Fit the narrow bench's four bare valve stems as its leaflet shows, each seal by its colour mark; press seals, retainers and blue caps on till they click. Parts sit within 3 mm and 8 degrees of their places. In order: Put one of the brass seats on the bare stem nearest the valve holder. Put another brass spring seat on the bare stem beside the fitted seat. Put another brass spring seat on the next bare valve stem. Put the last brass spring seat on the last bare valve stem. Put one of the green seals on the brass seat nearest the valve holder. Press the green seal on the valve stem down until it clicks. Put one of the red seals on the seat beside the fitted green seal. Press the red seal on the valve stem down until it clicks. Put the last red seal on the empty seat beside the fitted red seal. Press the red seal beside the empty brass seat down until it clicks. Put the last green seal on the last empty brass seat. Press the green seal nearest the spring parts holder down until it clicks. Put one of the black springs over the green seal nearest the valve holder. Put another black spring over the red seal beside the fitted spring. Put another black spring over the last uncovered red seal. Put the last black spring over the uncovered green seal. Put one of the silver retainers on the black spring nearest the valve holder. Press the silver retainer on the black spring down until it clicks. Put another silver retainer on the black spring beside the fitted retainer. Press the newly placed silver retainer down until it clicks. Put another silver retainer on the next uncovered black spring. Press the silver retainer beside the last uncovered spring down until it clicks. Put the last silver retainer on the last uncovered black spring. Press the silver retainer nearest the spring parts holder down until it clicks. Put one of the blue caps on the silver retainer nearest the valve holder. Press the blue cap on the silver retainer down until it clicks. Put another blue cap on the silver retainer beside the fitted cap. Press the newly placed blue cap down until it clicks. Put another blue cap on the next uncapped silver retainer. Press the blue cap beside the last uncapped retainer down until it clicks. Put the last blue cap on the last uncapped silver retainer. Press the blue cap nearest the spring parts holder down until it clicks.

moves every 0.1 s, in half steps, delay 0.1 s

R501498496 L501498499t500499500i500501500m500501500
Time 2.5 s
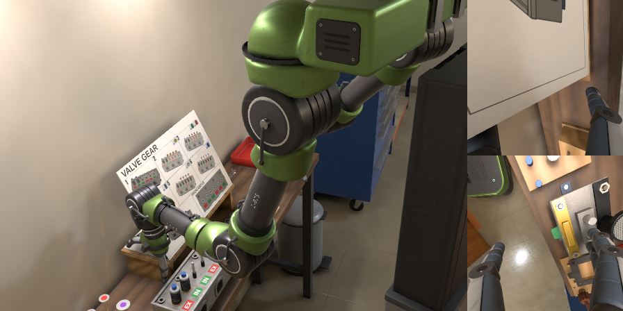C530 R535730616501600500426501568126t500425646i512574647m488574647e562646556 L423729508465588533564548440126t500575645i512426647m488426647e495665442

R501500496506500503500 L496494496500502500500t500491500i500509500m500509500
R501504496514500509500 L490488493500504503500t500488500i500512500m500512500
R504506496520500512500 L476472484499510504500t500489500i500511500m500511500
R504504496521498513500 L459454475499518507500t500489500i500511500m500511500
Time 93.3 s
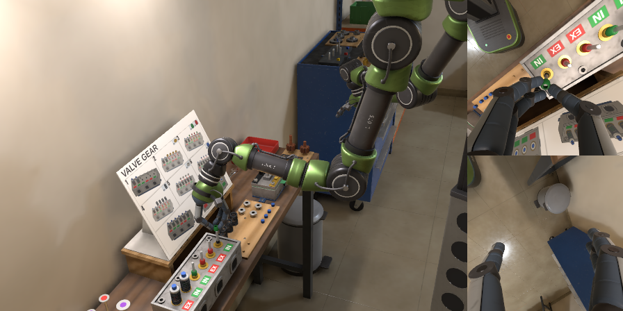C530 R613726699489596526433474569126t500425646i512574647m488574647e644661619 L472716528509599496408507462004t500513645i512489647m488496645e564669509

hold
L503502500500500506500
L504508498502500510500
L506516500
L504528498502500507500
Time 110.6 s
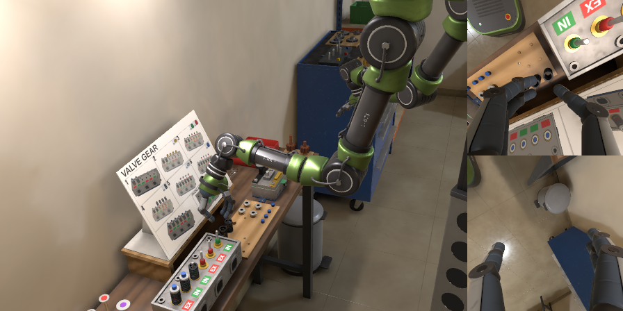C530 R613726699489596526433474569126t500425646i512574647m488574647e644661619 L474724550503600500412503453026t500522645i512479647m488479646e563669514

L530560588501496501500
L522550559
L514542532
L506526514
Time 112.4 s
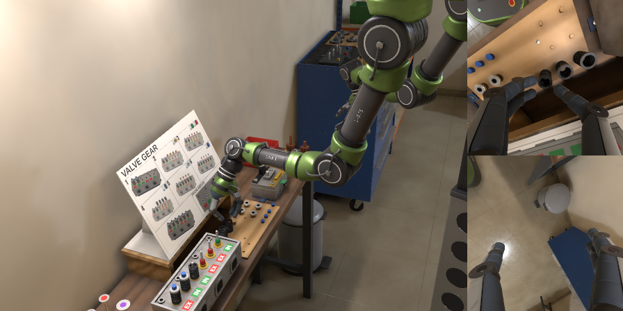C530 R613726699489596526433474569126t500425646i512574647m488574647e644661619 L479737567502600501413502450026t500522645i512479647m488479646e560667521

L503530497
L501530499
L501526499
hold
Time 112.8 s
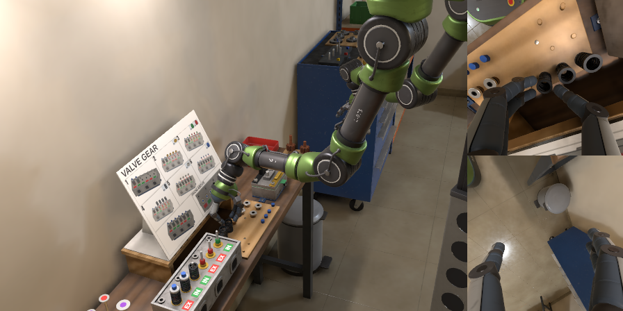C530 R613726699489596526433474569126t500425646i512574647m488574647e644661619 L479741566502600501413502450026t500522645i512479647m488479646e560667521

hold
hold
hold
Lt500497500i500504500m500504500
Lt500496500i500505500m500505500
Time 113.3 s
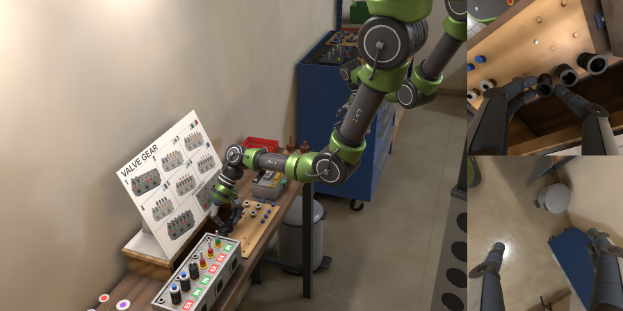C530 R613726699489596526433474569126t500425646i512574647m488574647e644661619 L479743566502600501413502450026t500522645i512479647m488479646e559666522

Li500505500
Lt500501500i500505500m500502500
Lt500497499i500502499m500502499
Lt500492497i500505498m500505498
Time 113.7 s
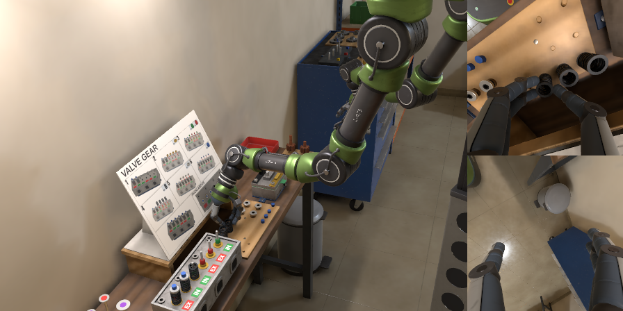C530 R613727699489596526433474569126t500425646i512574647m488574647e644661619 L479743566502600501413502450021t500521645i512483647m488482647e559666522

Lt500488496i500507497m500508497
Lt500491497i500506498m500506498
hold
L501488499i500507498m500507498
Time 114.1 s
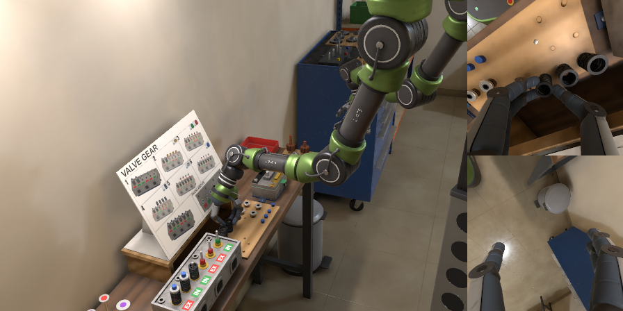C530 R613726699489596526433474569126t500425646i512574647m488574647e644661619 L479743566502600501413502450019t500519645i512483647m488483646e559666522

L501476499
L503450497t500491497
L501426496
L498400485i500508497
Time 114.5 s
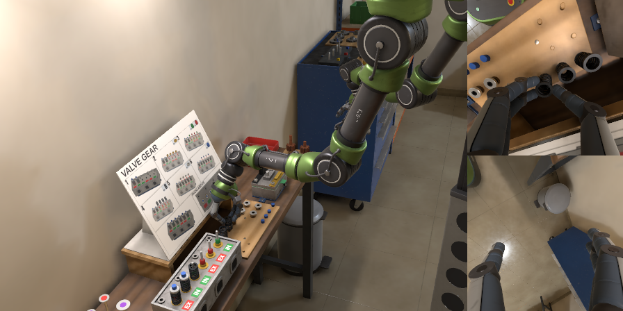C530 R613727699489596526433474569126t500425646i512574647m488574647e644661619 L479739566502600501413502450019t500518645i512483647m488483646e560667521

L493384469
L485382443499502499500m500508497
L480392419500506497500t500489496i500509497m500509497
L473414394500506497500
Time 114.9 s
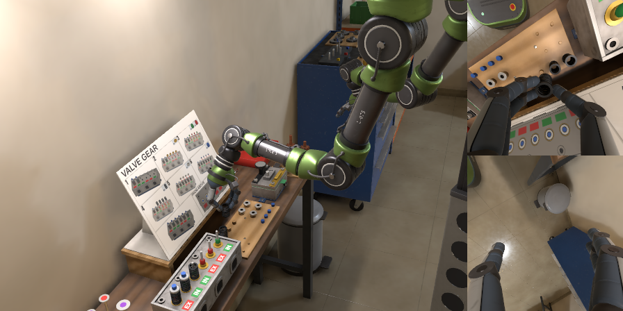C530 R613727699489596526433474569126t500425646i512574647m488574647e644661619 L478722561502600501413502451018t500518645i512483646m488483646e562668519

L468434378500508497500
L464450368500508500500
L462458364500510500500
L462466361500510500500
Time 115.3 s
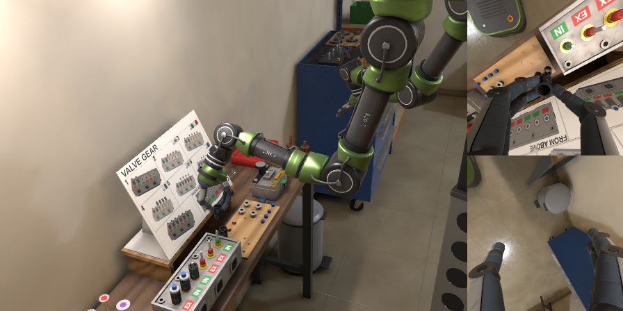C530 R613726699489596526433474569126t500425646i512574647m488574647e644661619 L472712543503600501411503454018t500518644i512483646m488483646e563669513

L463474360499510499500
L463482360499508499500
L465488364499508499500
L468492378500508500500
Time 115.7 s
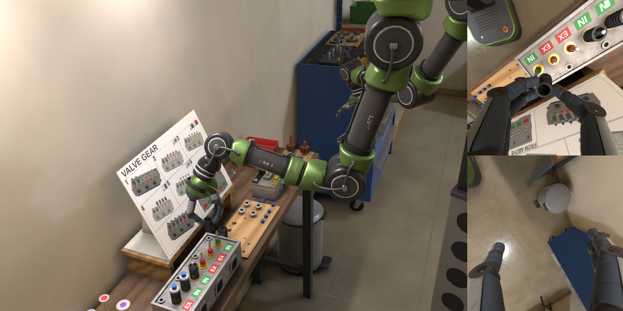C530 R613726699489596526433473569126t500425646i512574647m488574647e644661619 L466708522504600501409504459018t500518644i512483646m488483646e563669508

L473498396
L481506426
L488512454499502501500
L496512478
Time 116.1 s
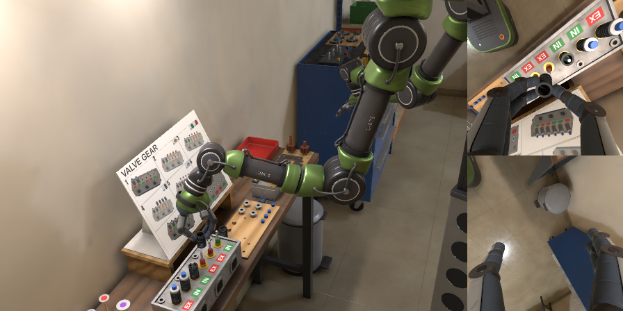C530 R613726699489596526433473569126t500425646i512574647m488574647e644661619 L462708507504600502408505462018t500518644i512483646m488483646e561669505

hold
hold
hold
hold
hold
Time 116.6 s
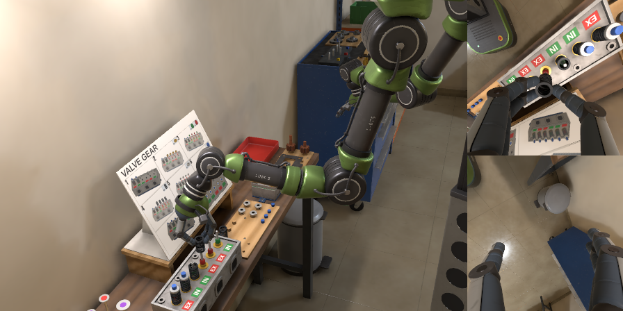C530 R613726699489596526433474569126t500425646i512574647m488574647e644661619 L462709505504600501408504462018t500518644i512483646m488483646e561669504

L500506500
L500516500
L500534500501500499500
L501548499
L501558499
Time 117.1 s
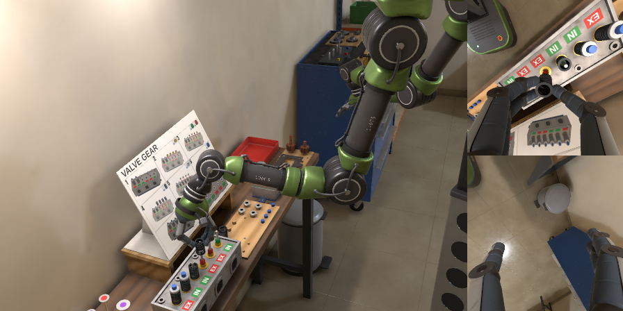C530 R613726699489596526433474569126t500425646i512574647m488574647e644661619 L461713505504600501408505462018t500518644i512483646m488483646e561669504

L503562497
L503554497
L501540499
L503524500
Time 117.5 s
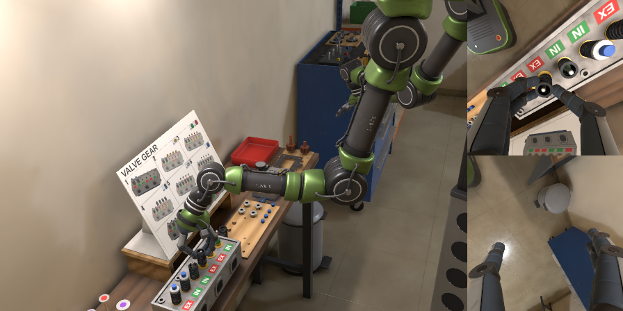C530 R613726699489596526433474569126t500425646i512574647m488574647e644661619 L461722505505600501408505462018t500518644i512483646m488483646e561669504

hold
hold
hold
L503506500
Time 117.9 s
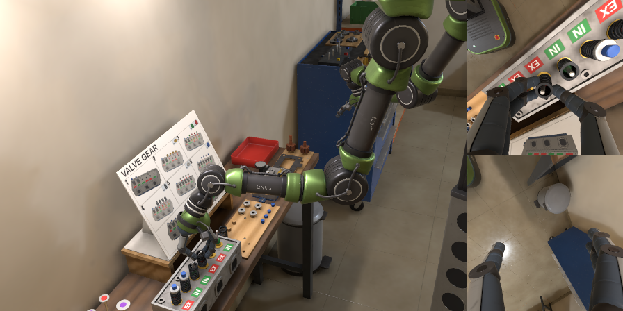C530 R613726699489596526433473569126t500425646i512574647m488574647e644661619 L461723505504600501408504462018t500518644i512484646m488484646e561669504

L503502500
L503496500
L504494498
hold
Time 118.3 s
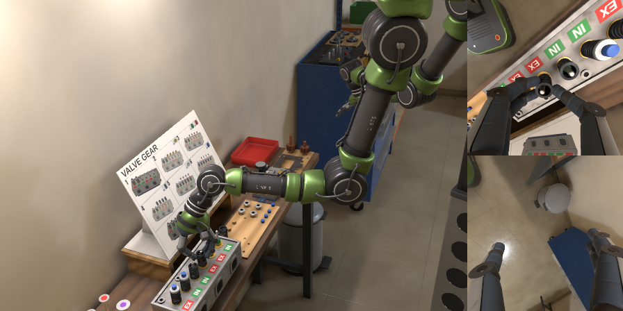C530 R613726699489596526433473569126t500425646i512574647m488574647e644661619 L461723505505600501408505462018t500518644i512484646m488484646e561669504

hold
Li500510496
L501496499
hold
hold
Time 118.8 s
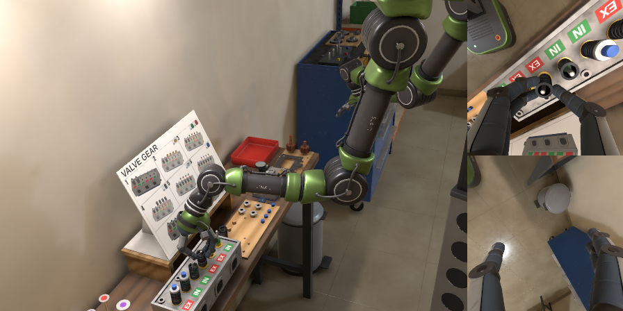C530 R613726699489596526433474569126t500425646i512574647m488574647e644661619 L461722505505600501408505462018t500518644i512483646m488483646e561669504

L503498500497500503500
L504500501493500505500
L506504503
L504508501
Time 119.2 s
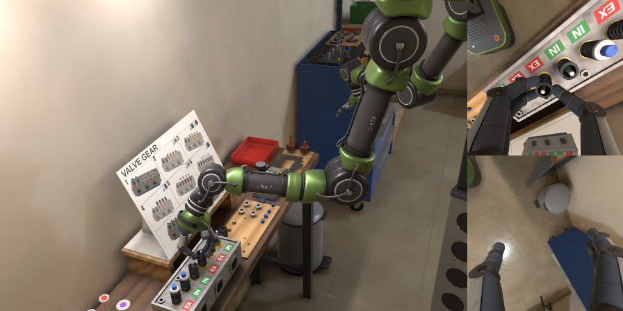C530 R613726699489596526433474569126t500425646i512574647m488574647e644661619 L461722505503600500408503462018t500518644i512483646m488483646e562669504

L504510498
L501510499
L501508499
hold
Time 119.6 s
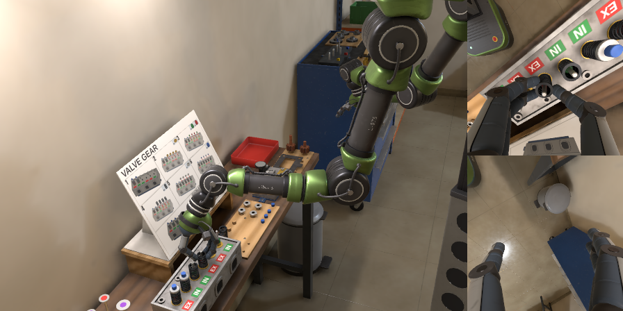C530 R613726699489596526433474569126t500425646i512574647m488574647e644661619 L462724505503600498407502462018t500518644i512483646m488483646e563669505

L501500499
hold
hold
Lt500494498i500506498m500505498
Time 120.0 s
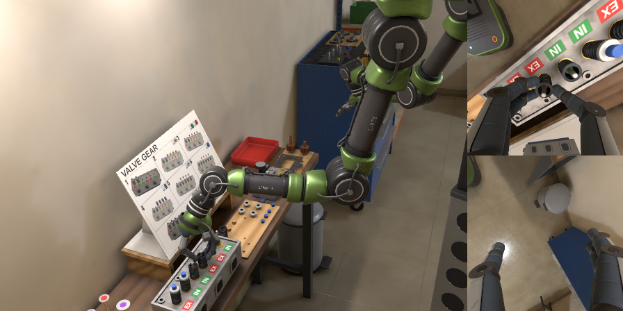C530 R613726699489596526433474569126t500425646i512574647m488574647e644661619 L462724505503600498407502462018t500518644i512483646m488483646e563669505

Lt500499500i500501500m500501500
Lt500501500i500499500m500499500
Lt500502500i500498500m500498500
hold
